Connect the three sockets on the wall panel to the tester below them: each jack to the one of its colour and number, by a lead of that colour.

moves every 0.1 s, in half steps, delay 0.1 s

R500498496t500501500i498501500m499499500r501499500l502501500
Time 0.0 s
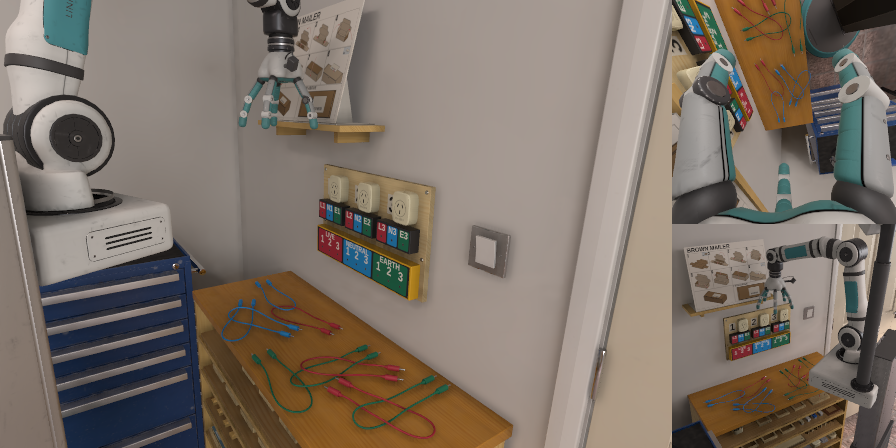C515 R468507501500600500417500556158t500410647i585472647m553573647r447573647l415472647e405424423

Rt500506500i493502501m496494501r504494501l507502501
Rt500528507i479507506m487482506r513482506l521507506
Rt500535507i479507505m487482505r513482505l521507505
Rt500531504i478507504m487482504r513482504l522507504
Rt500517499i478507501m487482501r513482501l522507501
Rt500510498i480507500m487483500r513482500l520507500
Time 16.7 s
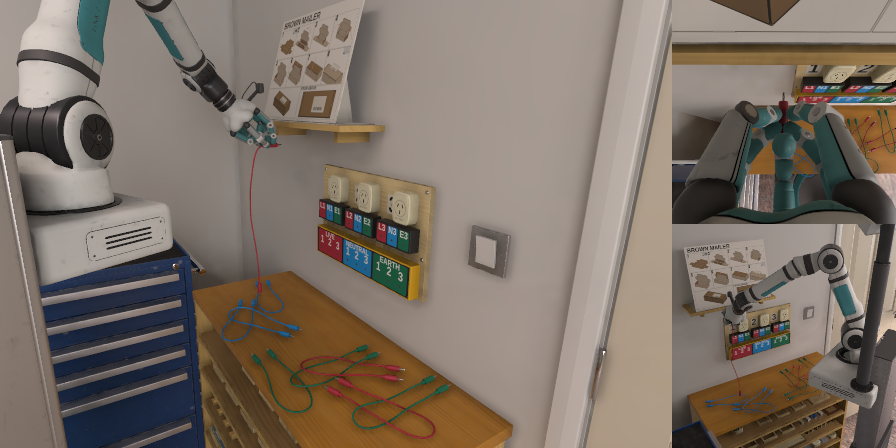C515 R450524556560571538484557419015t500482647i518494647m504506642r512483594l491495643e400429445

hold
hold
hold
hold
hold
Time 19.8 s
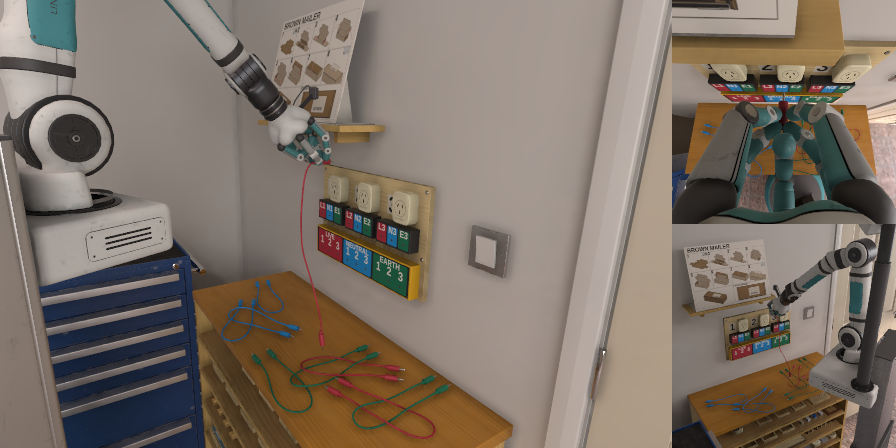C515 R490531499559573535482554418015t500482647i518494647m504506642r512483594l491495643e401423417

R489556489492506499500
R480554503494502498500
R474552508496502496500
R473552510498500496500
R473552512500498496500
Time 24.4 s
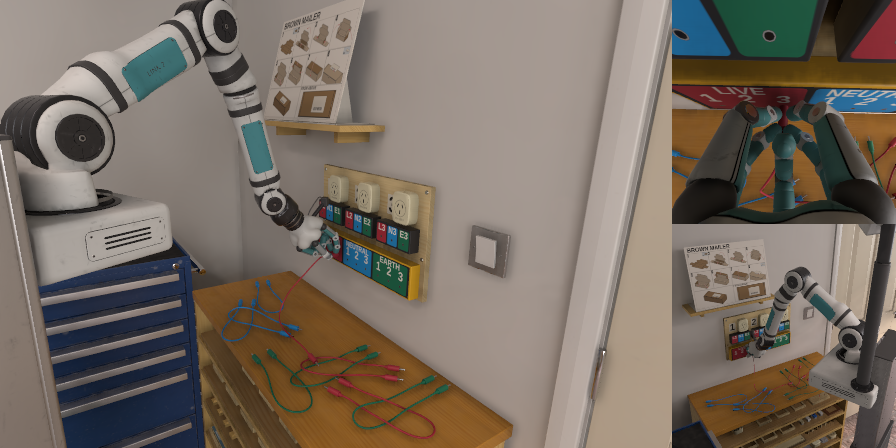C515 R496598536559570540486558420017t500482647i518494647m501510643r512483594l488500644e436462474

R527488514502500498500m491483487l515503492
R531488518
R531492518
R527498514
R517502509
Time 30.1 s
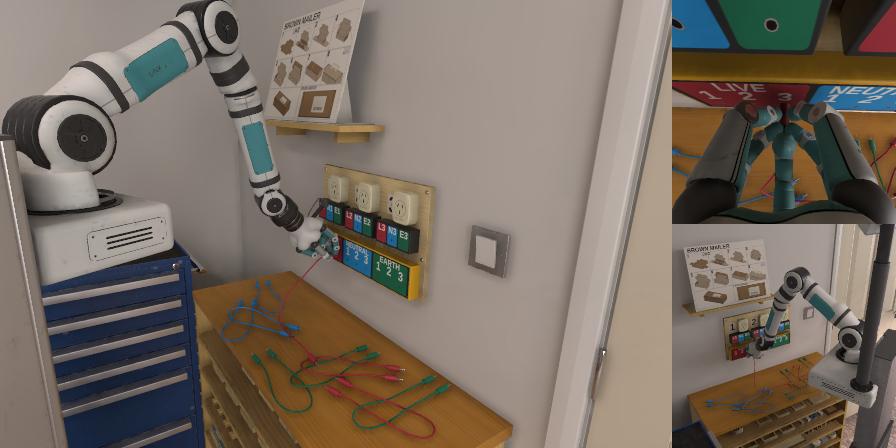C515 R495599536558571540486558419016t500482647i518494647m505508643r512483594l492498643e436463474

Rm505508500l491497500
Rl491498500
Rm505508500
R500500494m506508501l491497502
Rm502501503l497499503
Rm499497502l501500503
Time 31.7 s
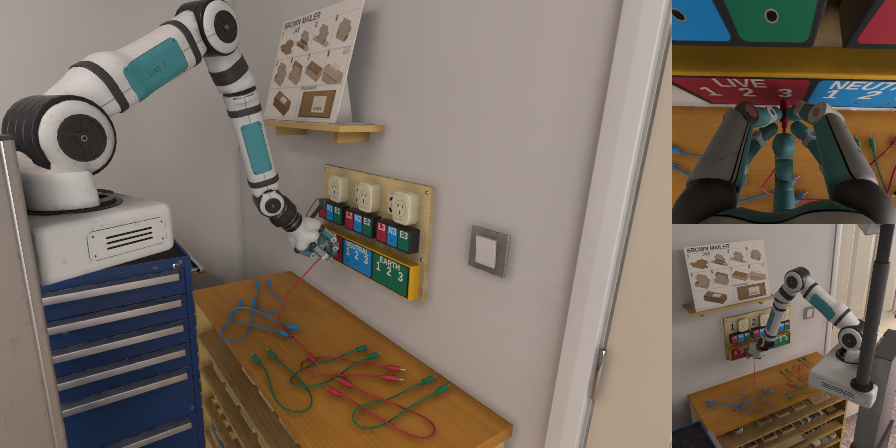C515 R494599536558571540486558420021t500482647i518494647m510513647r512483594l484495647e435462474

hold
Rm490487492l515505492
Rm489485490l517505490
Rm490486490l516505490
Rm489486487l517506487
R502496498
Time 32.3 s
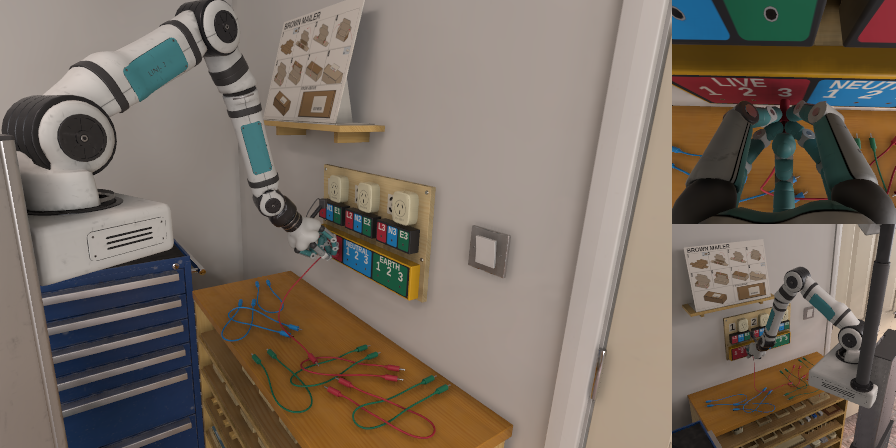C515 R494599535558571540486558420016t500482647i518494647m506506643r512483594l493496643e435462474

Rm488488488l515507488
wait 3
R504496502
R508494503
R512494505
R519494509
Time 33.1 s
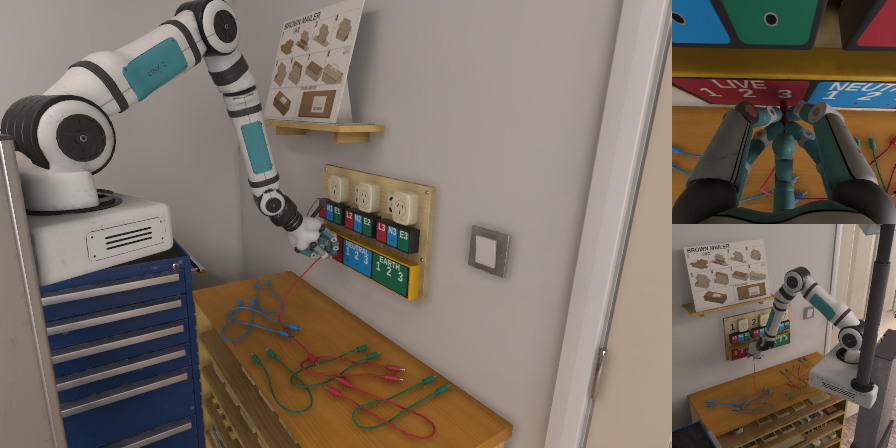C515 R495599536558571540486557419016t500482647i518494647m505507643r512483594l492498643e435462474

R523490511
R525488512l517503488
R533484518502500498500l518503488
R539484522
R535488522
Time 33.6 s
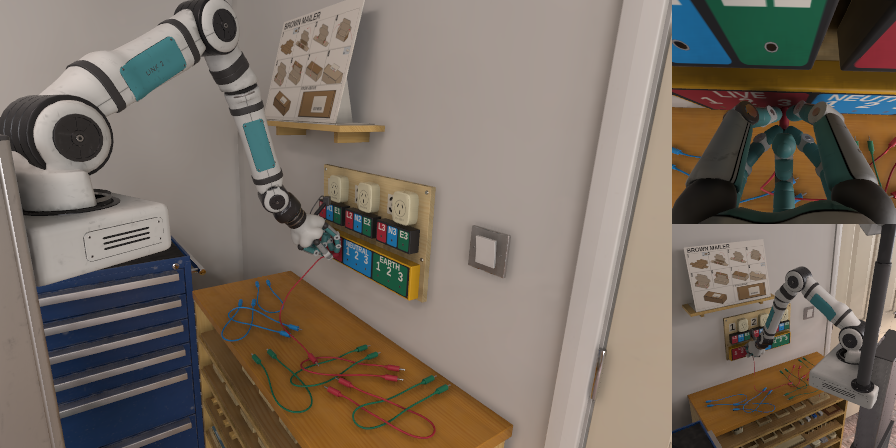C515 R497598537557572540485556419020t500482647i518494647m499514643r512483594l487504643e436462474

R531496520
R529500518
R529502518
R531506518
R531508518
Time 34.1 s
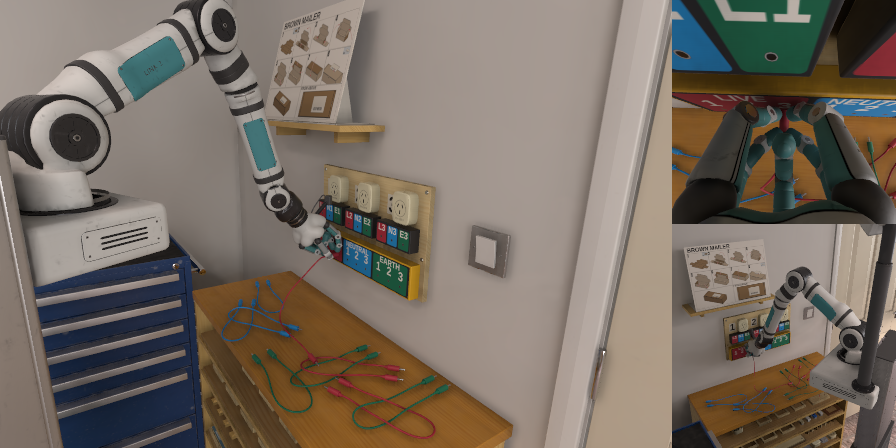C515 R497598537557572540485556419020t500482647i517494647m499515643r512483594l486505643e437462473

R531508518
R529508518
R519506511
R506506504
R500502498
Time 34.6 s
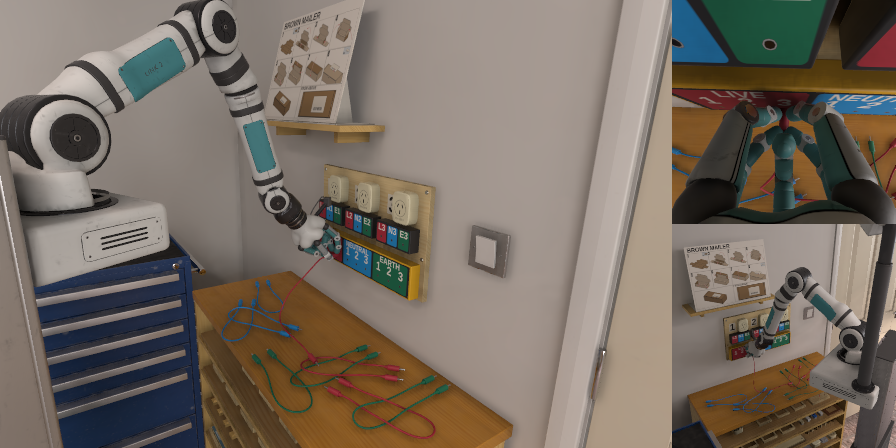C515 R496599537557572540485557419018t500482647i517494647m501512643r512483594l488502643e437463474

R498498496
R500496498
hold
hold
Rm505508500l491497500
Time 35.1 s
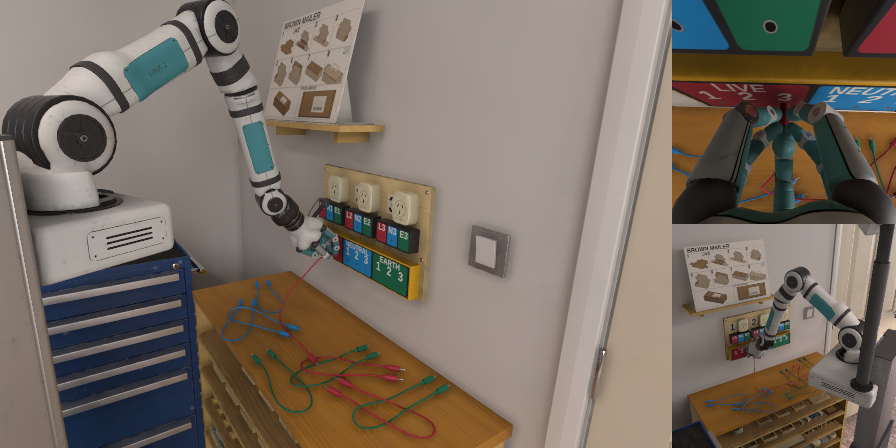C515 R495599536558571540486557419016t500482647i517494647m504508643r512483594l491498643e436462474

Rl491498500
Rm505508500l491498500
Rm506507500l491497502
Rm502501502l498499503
Rm500497503l502500503
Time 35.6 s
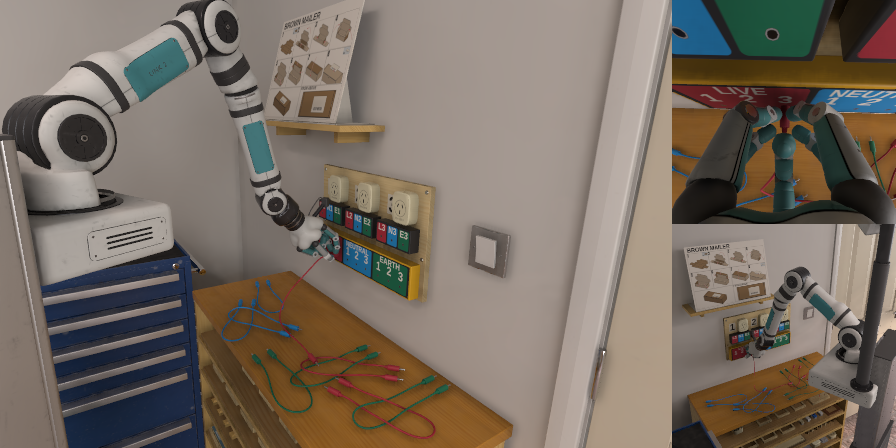C515 R496599537558571540486558420024t500482647i517494647m510517642r512483594l481495643e436462474

Rm497494501
Rm499497502l503500501
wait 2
Rm500499501
hold
R500498496
R496494494
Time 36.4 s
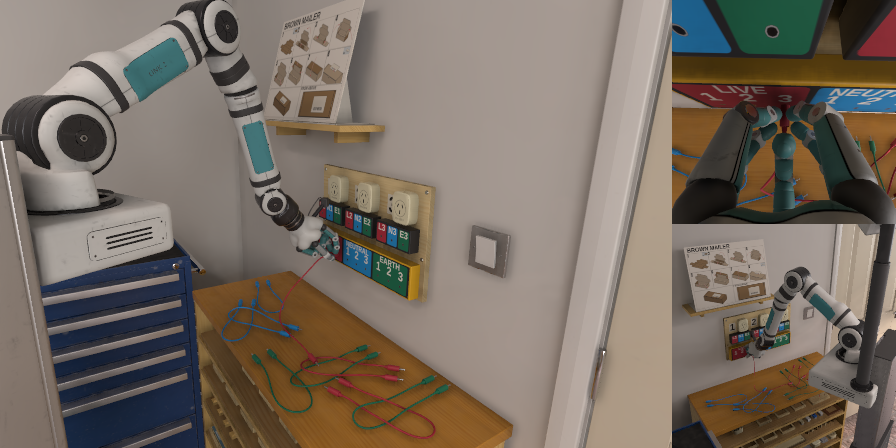C515 R496599536558571540486558420021t500482647i517494647m510513647r512483594l484495646e436462474

R492490493
R485484487
R479478483498500500500
R471468480496500502500
R467462478494500504500
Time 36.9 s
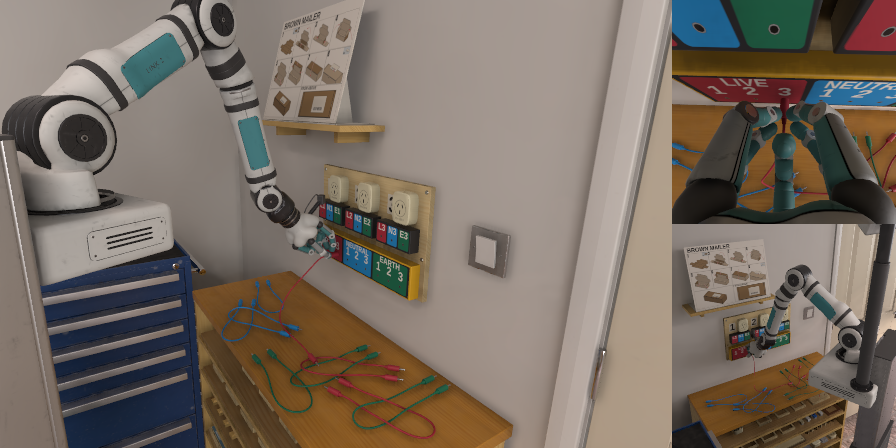C515 R492596534558571540486557419021t500482647i517494647m509513647r512483594l484495646e433459472

R471466478494500506500
R477472481495502508500
R479478483495504510500
R481484481497506508500
R482500465497520508500
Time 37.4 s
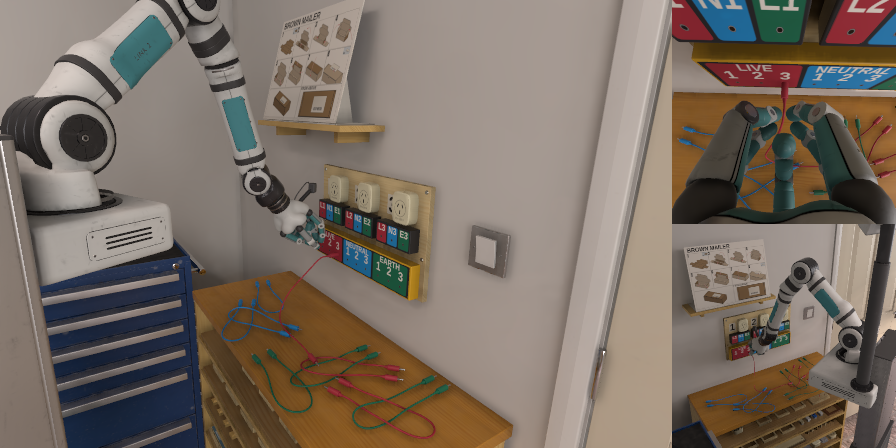C515 R485588529554576536481552417021t500482647i517494647m509513647r512483594l484495646e427449467

R481516451499538510500
R487534447500550504500
R495548444498556498500
R497554446498558494500
R497554448498560492500
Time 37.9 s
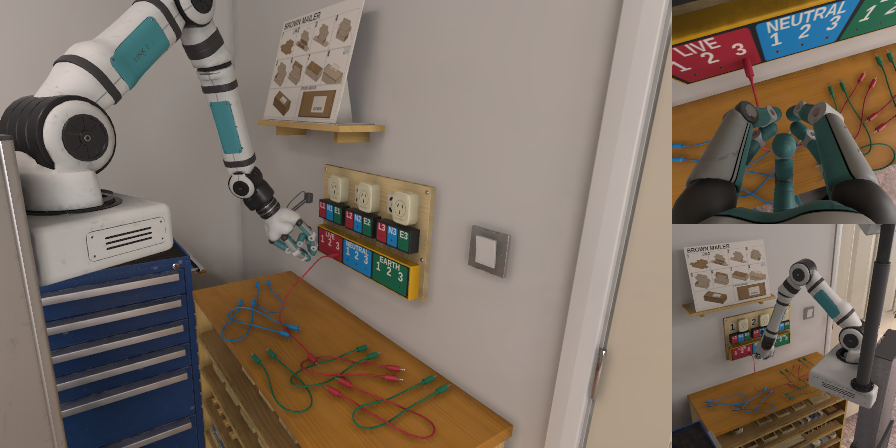C515 R481594517559579514451550429021t500482647i517494647m509513647r512483594l484495646e425452470

R497554446495560490500
R497552448495558490500
R499548452495558490500
R501548454495560488500
R499548454495560490500
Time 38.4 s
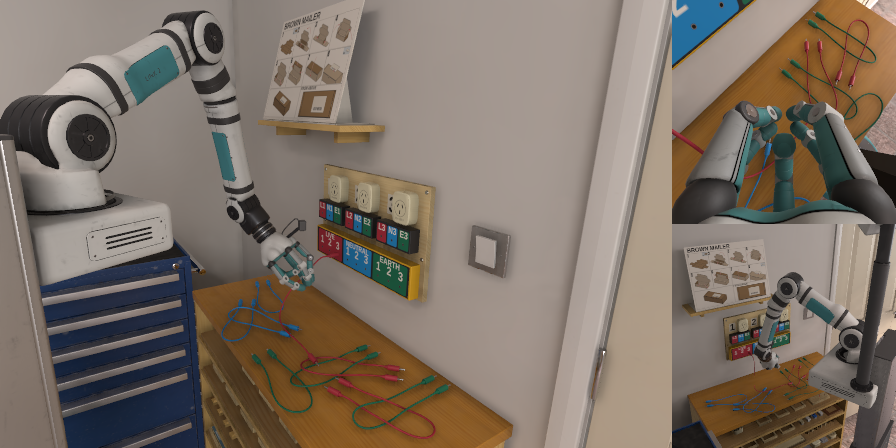C515 R480609502563574476424554463021t500482647i517494647m509513647r512483594l484495646e426468483

R499546456496558492500
R502550462498554492500
R502554466498548494500
R502554474500536498500
R503552482500524498500
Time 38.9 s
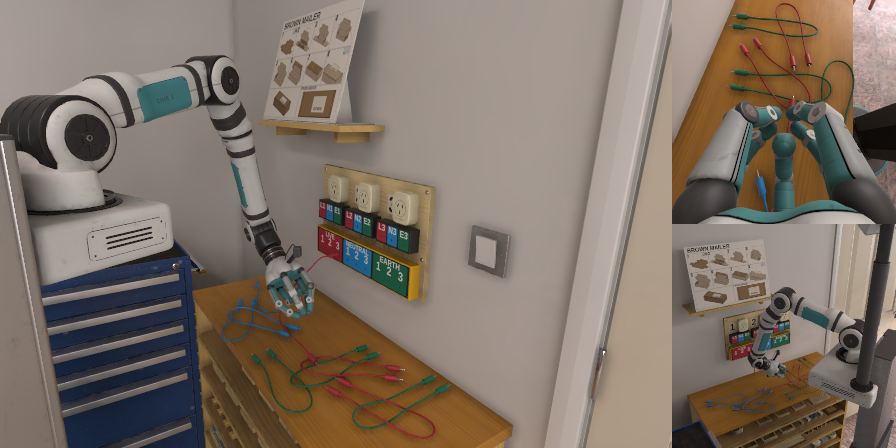C515 R480623491547567443420559504021t500482647i517494647m509513647r512483594l484495646e433487489

R501546490500512498500
R500538496
R500524496
R500512496
R502504498
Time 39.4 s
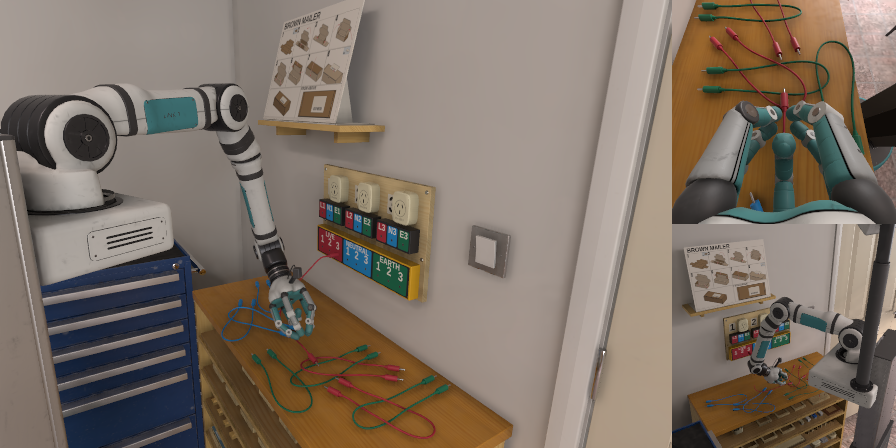C515 R480635488541567438421560513021t500482647i517494647m509513647r512483594l484495646e435500490

hold
hold
hold
R505500488502500502500
R511504477
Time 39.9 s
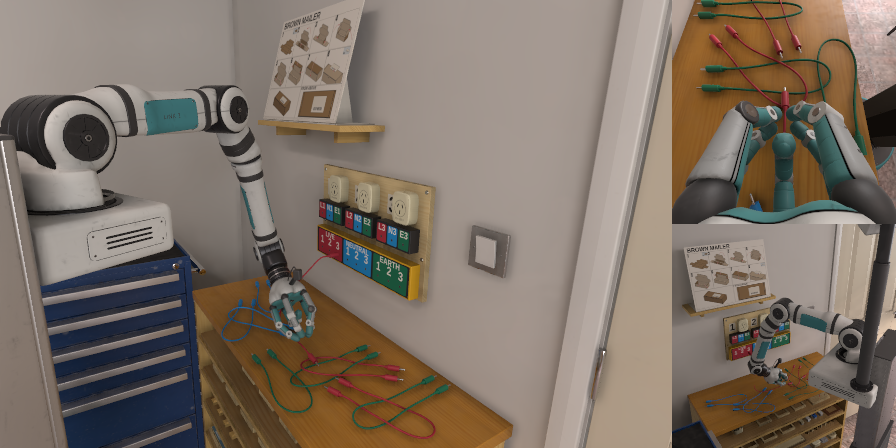C515 R480636488541567438421560513021t500482647i517494647m509513647r512483594l484495646e436500490

R518510469504498502500
R522516465506498504500
R516522473
R507526486
R502524494
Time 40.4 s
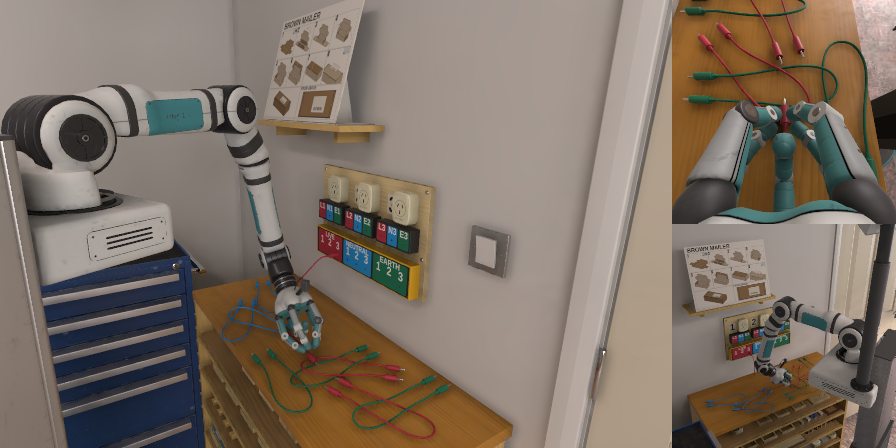C515 R485640481540570441420558514021t500482647i517494647m509513647r512483594l484495646e441500487

R500518498
hold
R500502498
hold
hold
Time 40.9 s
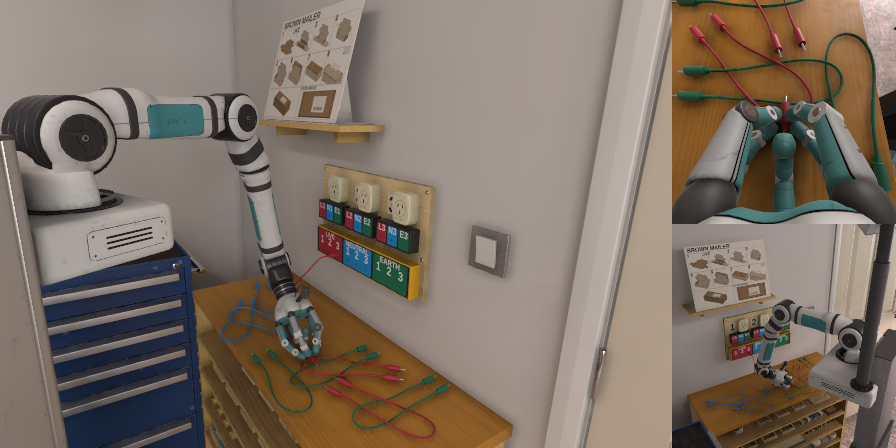C515 R485644481540570441420558514021t500482647i517494647m509513647r512483594l484495646e441504487

hold
hold
Rm490486491l514505493
Rm489485489l516505491
Rm490486489l516505491
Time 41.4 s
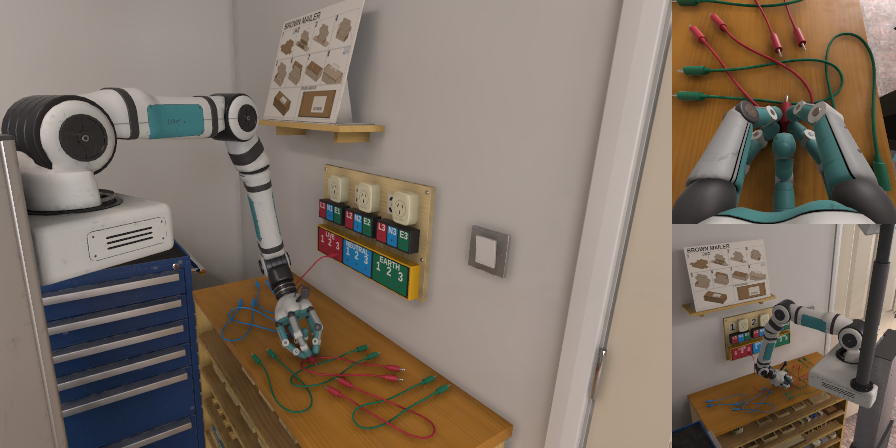C515 R485644481540570441420558514016t500482647i517494647m506507644r512483594l490497644e441504487

Rm488486487l516506488
Rm487488487l515508488
hold
Rm487489488
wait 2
R500496498
R500492498
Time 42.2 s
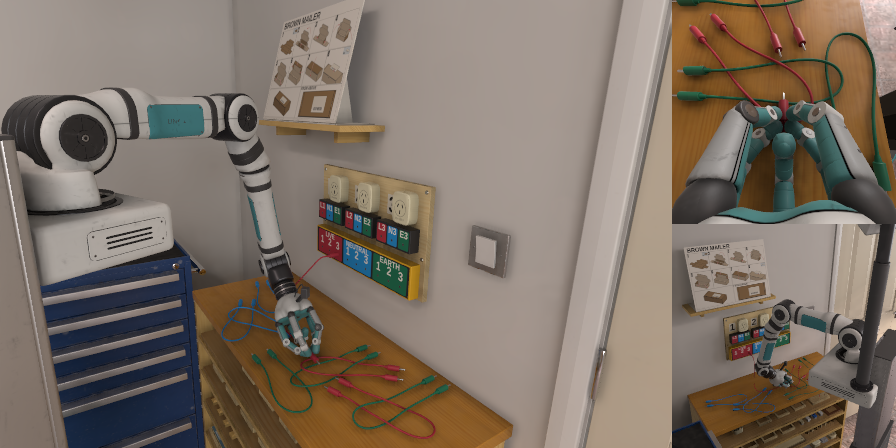C515 R485644481540570441420558514015t500482647i517494647m507504642r512483594l493495642e441504487

R500490498
R500488498
R500482496
R500476496
R502474498
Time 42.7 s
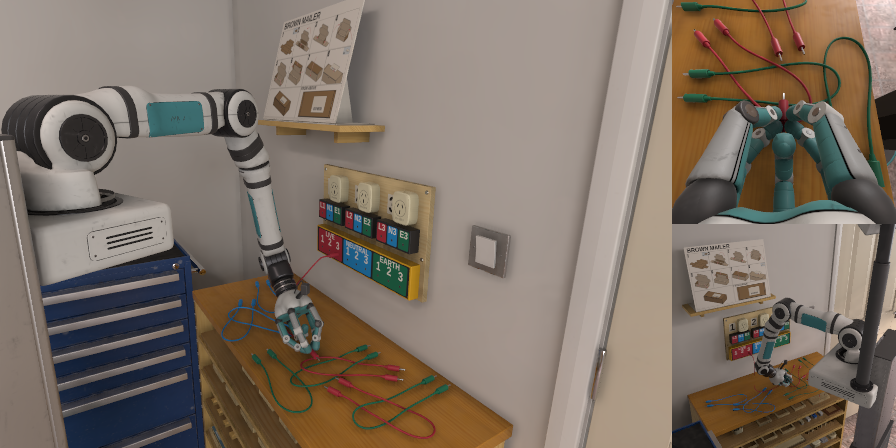C515 R484641481540570441420558514015t500482647i517494647m507504642r512483594l493495642e441502487

R500474498
R500484496
hold
hold
hold
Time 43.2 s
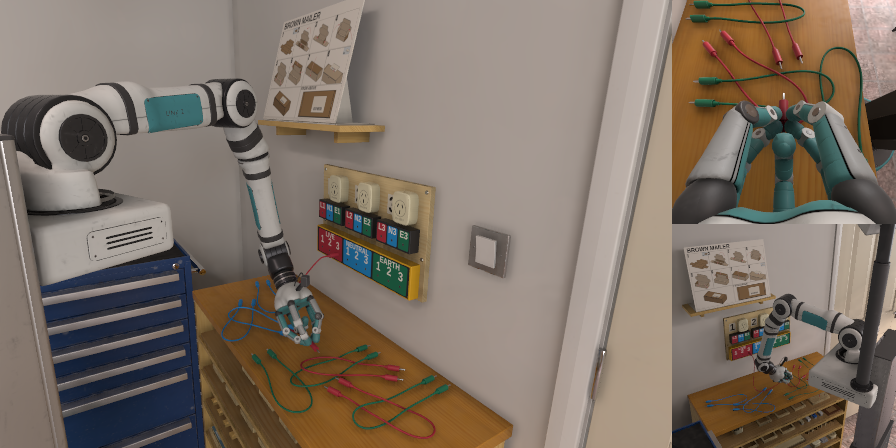C515 R485636481540570441420558514015t500482647i517494647m507504642r512483594l493495642e441497487

R500498498
hold
R500494498
R500486498
R502474498500496500500
R504462498498490500500
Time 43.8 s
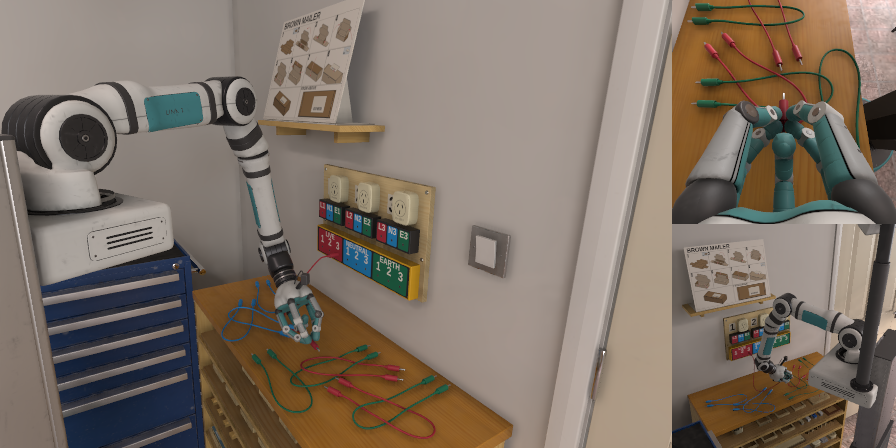C515 R485634481540570441420558514015t500482647i517494647m507504642r512483594l493495642e440496487

R506452498496480500500
R508444499492468501500
R512436499490456501500
R516432499488446503500
R520430499486442503500
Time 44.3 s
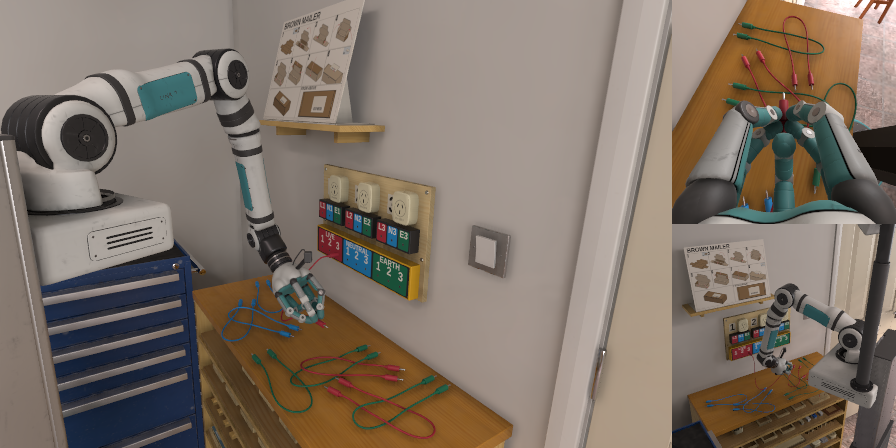C515 R487620482556567451419557486015t500482647i517494647m507504642r512483594l493495642e437483485

R522428499486442501500
R524424497488442501500
R524418497490442503500
R526416496490442501500
R526416496492444499500
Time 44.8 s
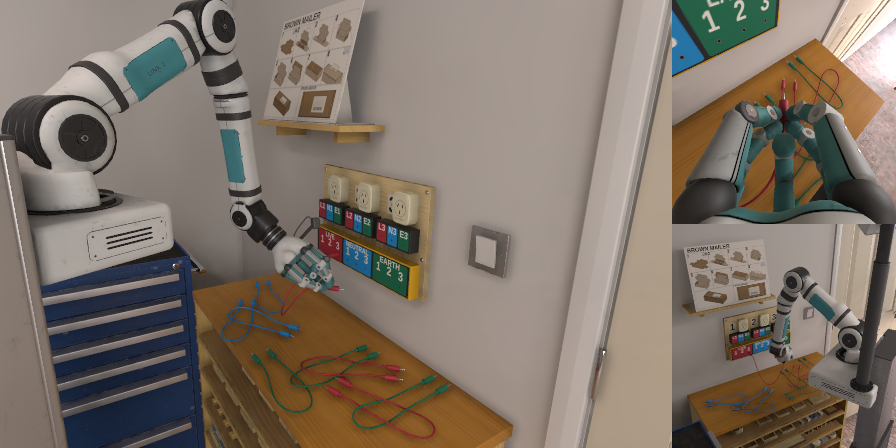C515 R495596483575564484444551435015t500482647i517494647m507504642r512483594l493495642e434458471

R526418498494446496500
R528418498494448494500
R528418498494452492500
R528422500493454490500
R534440506493460490500
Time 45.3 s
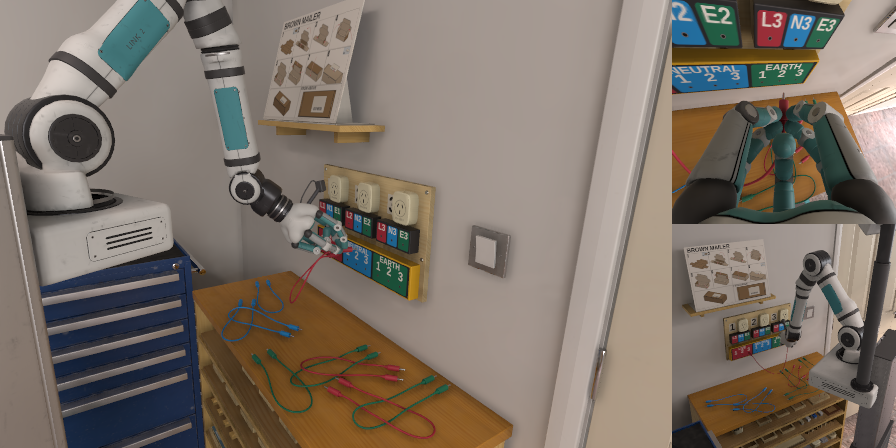C515 R502576484578560514479548415015t500482647i517494647m507504642r512483594l493495642e432442454

R545470515495468490500
R547496521498480492500
R539514520498490496500
R525516516
R512510507
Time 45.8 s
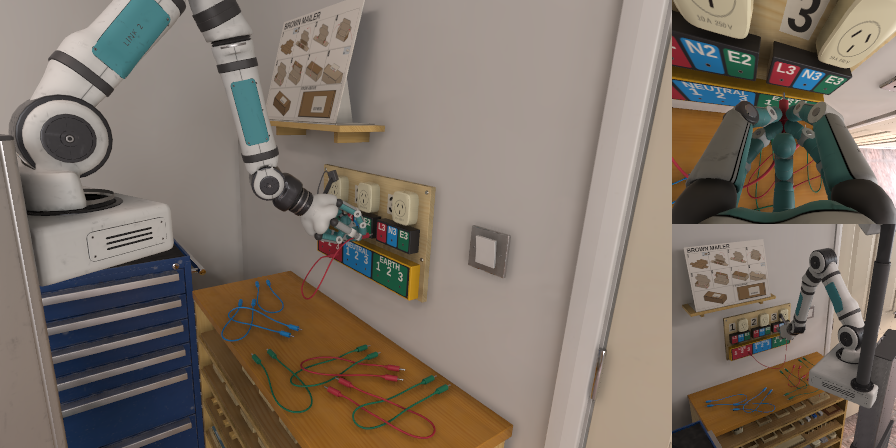C515 R512572489577556529501544410015t500482647i517494647m507504642r512483594l493495642e436441447

R506504502
R506504500
R504504500
hold
hold
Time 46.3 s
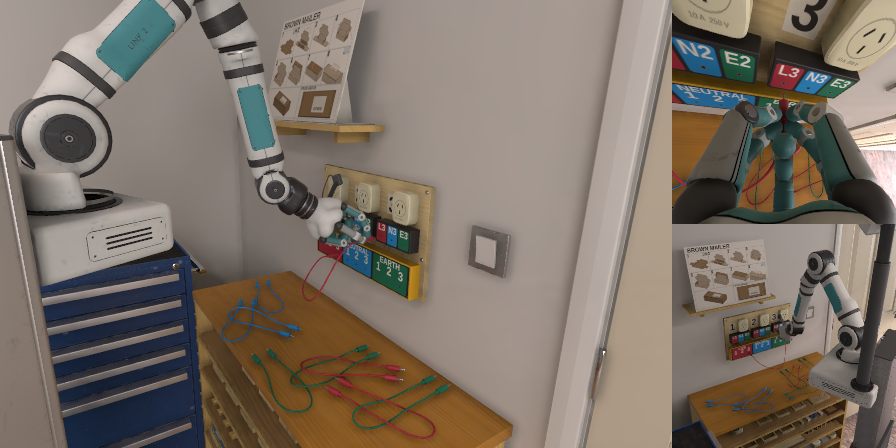C515 R514574491577556529501545411015t500482647i517494647m507504642r512483594l493495642e439443449

hold
hold
hold
R504500502
R508500503
R508498503
